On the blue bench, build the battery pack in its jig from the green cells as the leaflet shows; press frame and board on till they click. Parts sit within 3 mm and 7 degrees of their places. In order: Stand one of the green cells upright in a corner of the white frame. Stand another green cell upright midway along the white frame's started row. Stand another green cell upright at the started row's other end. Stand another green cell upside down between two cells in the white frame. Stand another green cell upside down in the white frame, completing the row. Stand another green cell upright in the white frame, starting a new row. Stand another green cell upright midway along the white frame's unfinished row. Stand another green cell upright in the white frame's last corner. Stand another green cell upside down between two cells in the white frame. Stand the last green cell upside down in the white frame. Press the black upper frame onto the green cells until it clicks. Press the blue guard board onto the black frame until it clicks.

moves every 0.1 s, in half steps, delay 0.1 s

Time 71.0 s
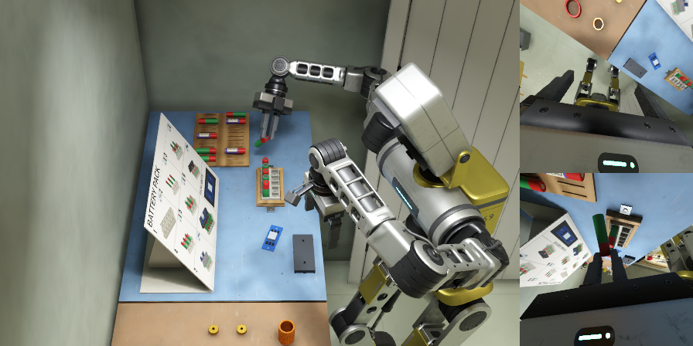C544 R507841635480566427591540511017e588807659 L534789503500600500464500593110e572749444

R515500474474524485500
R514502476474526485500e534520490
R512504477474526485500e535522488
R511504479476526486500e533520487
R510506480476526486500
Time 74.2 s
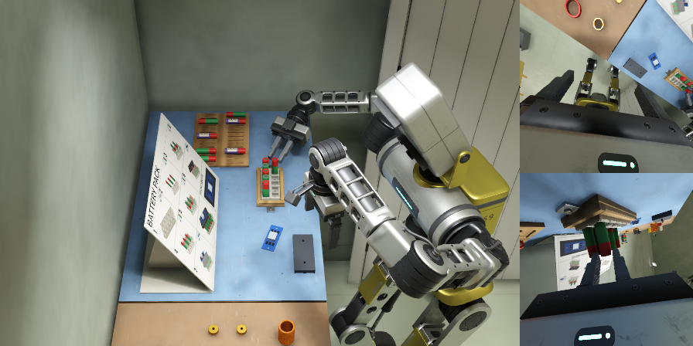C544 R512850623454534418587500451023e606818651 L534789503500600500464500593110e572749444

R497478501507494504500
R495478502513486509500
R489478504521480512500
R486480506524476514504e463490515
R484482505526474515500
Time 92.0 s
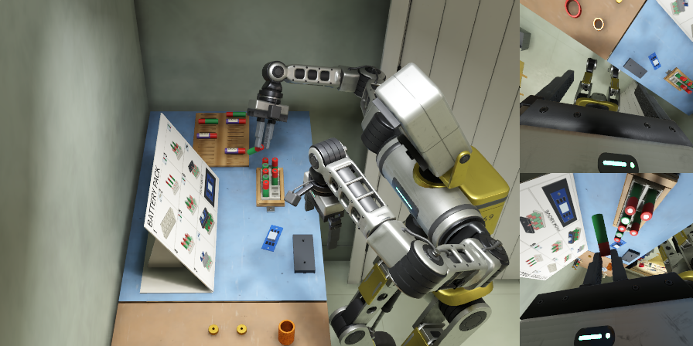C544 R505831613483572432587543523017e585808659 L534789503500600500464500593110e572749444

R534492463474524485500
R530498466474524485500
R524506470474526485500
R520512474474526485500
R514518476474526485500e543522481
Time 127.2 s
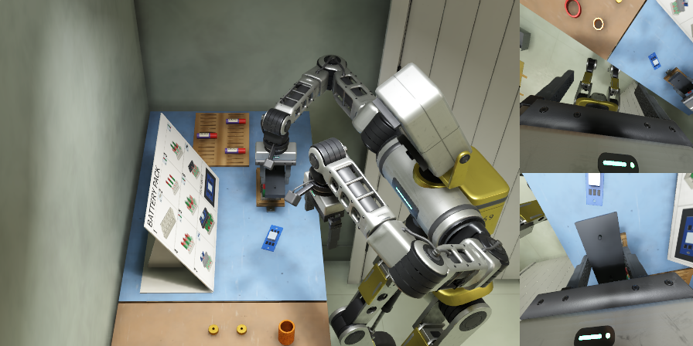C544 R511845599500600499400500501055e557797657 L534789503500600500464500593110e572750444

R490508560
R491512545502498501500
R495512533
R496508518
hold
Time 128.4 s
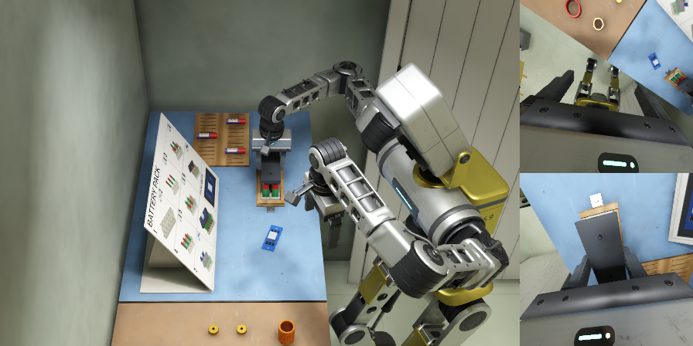C544 R509849613500600500400500499055e564801658 L534789503500600500464500593110e572750444

R499510502
R500510500
R501510498
R501512498
R500512500
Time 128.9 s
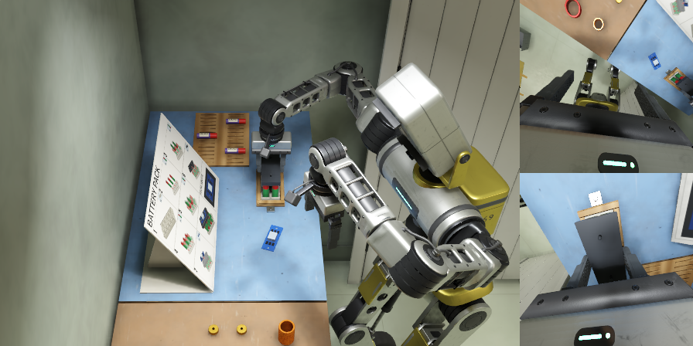C544 R509852613500600500400500499055e565801659 L534789503500600500464500593110e572749444

R499512502
R500510500
R500512500
R500514500
R502520501
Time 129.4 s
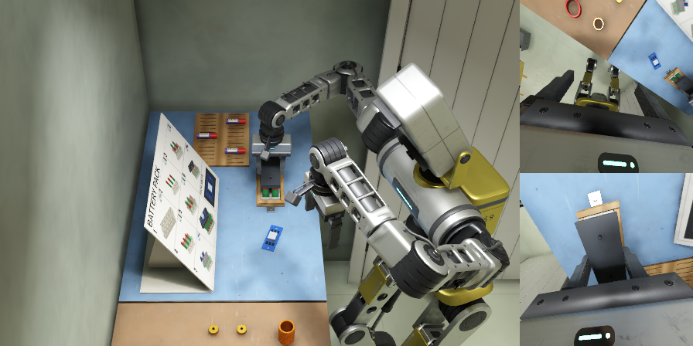C544 R509853613500600500400500499055e565801659 L535789503500600500464500593110e572749444

R502524501
R502528501
R501530503
R501532503
R501534503
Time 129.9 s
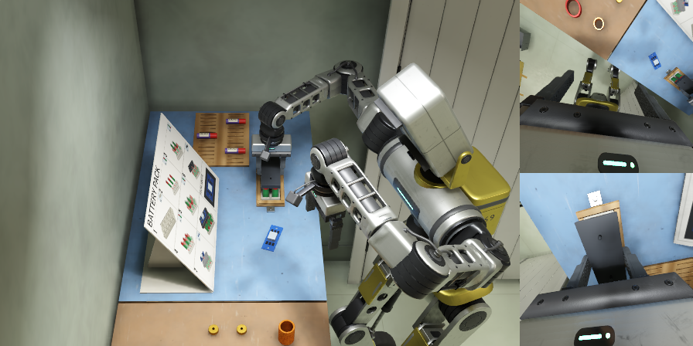C544 R509854613500600500400500499055e564801659 L535789503500600500464500593110e572749444

R501538503
R499504502
hold
hold
hold
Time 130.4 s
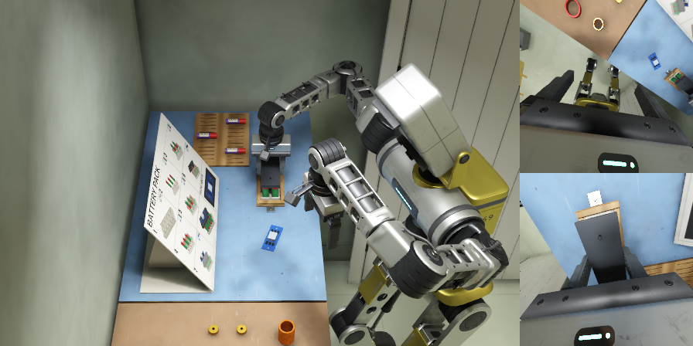C544 R509854613500600500400500499055e565801659 L534789503500600500464500593110e573750444

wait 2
R500500500
hold
L500502500
hold
R500500500500500500510
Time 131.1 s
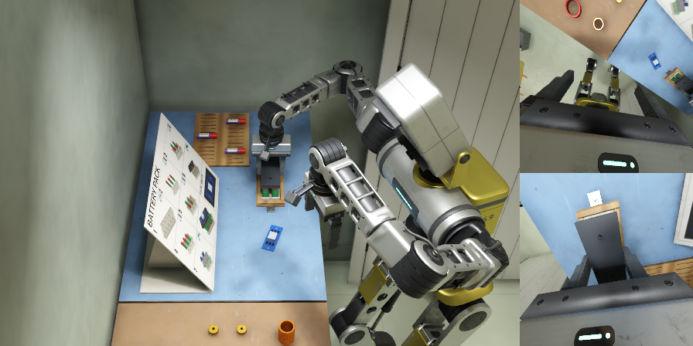C544 R509854613500600500400500499055e565801659 L534789503500600500464500593110e573750444

R500500500500500500509
hold
hold
hold
R500492496500502500500
R501482489500504500500
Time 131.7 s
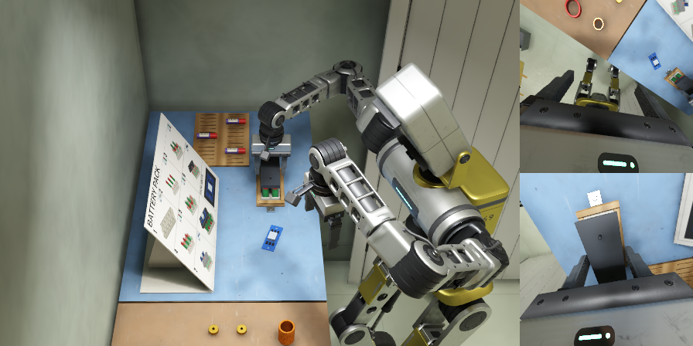C544 R509853613500600500400500499064e564800659 L534789503500600500464500593110e572750444

R501474471500514500500
R500472451500524500500
R501478431500528500500
R503486419500530500472
R503498412500528500500
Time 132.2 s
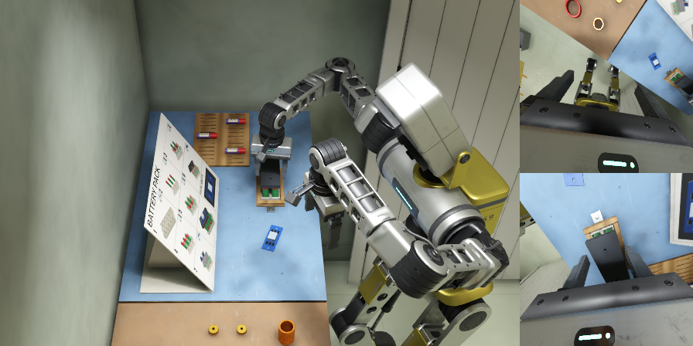C544 R509847600499600500402499517064e553794655 L534789503500600500464500593110e572750444

R504510406498524499500
R504524406498516499500
R503532408e417460438
R503538414e423464435
R502540425
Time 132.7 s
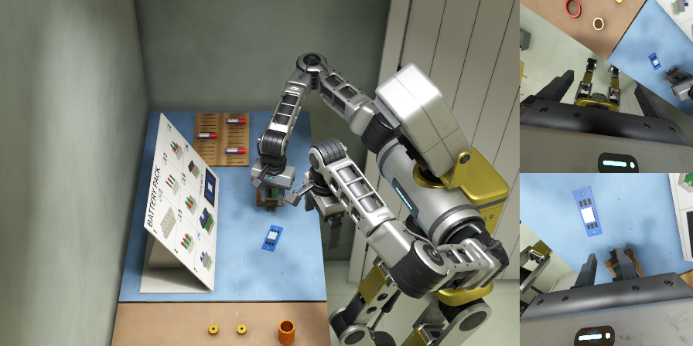C544 R510852576500600501405500532036e530783641 L534789503500600500464500593110e573750444

R503540441
R500534455
R500520473
R500508491
hold
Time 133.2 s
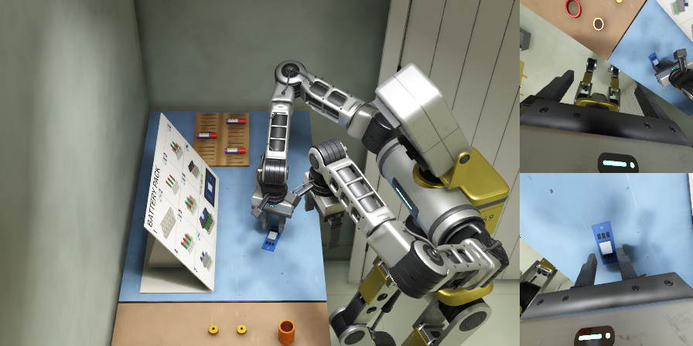C544 R510860563500600500405500532036e521782631 L534789503500600500464500593110e573750444

hold
R499518502
R496534503
R496538503
R499532502
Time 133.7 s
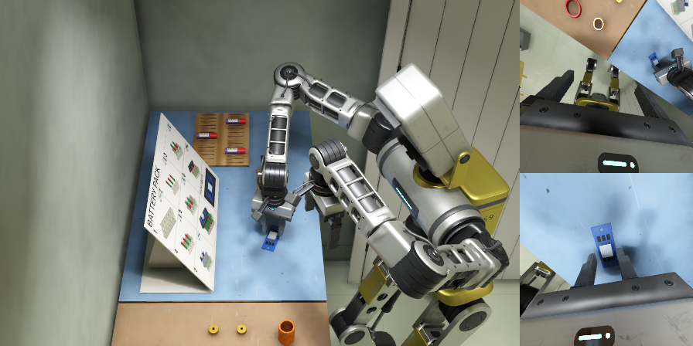C544 R510865564500600500405500532036e521785630 L534789503500600500464500593110e573750444

R500522500
R501510498
R500504500
hold
hold
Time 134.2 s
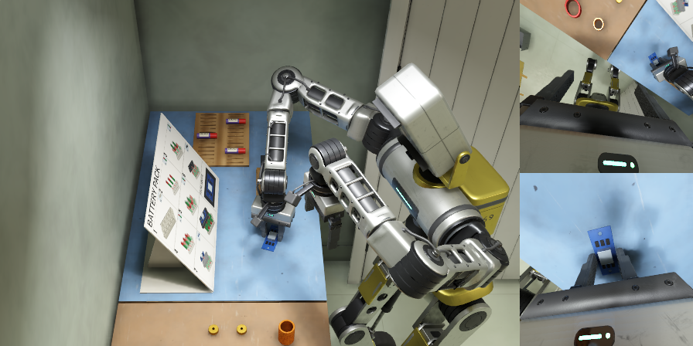C544 R510869564500600500405500532036e520786630 L534789503500600500464500593110e573750444

R500500500500500500464
hold
hold
hold
R500496500
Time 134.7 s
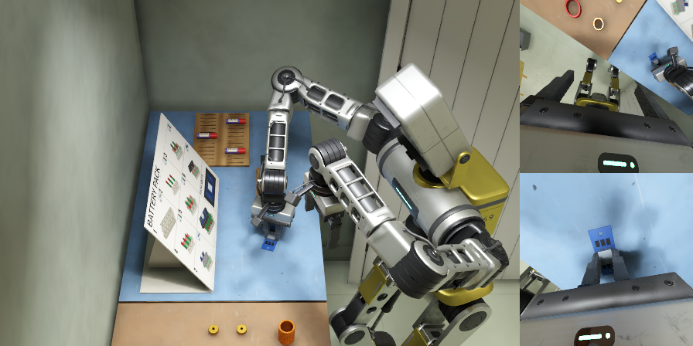C544 R510869564500600500405500532020e520786630 L534789503500600500464500593110e573750444

R501482503500498500500
R500466509500494500500
R500452522500484500500
R499442538500476500500
R497438555500472500500
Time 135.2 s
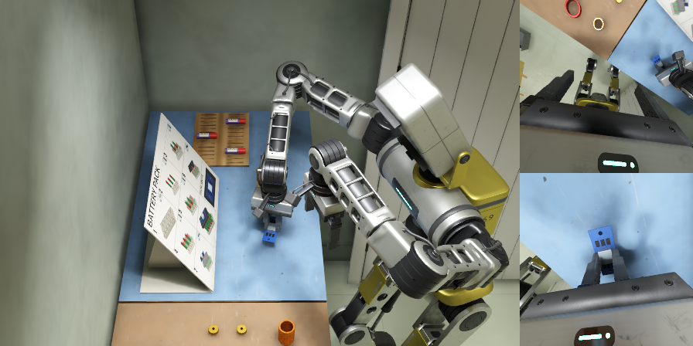C544 R510859569500600500402500521020e526784636 L534789503500600500464500593110e572750444

R497438568501470498500
R498442580503472499500
R496450589502476501500
R497464597
R497478599
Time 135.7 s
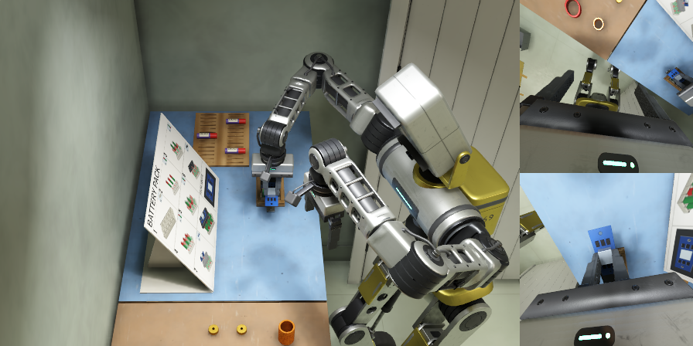C544 R509844593500600499400500499020e547790653 L534789503500600500464500593110e573750444

R499492596
R498502589e566546520
R497510572
R498514553
R501510530
